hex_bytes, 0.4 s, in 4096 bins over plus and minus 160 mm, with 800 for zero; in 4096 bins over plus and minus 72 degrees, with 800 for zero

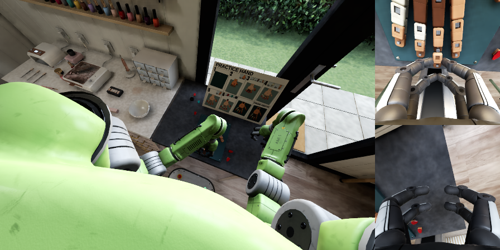R 425 706 251, 0 100 0, 77 0 -63, 25, tips 18 -21 130, 18 20 130, -18 20 131, -18 -20 130. L 98 717 179, -7 98 -21, 94 -1 -33, 12, tips 19 13 146, 18 -15 146, -18 -5 145, -18 5 145. Base. Camera 765, 0 90 44, 100 0 0

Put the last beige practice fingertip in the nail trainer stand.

800800800800800800CE380080080080080080080080080080080080081A8098287FF7F9801FFF800800800800800800800800800800800800800800800
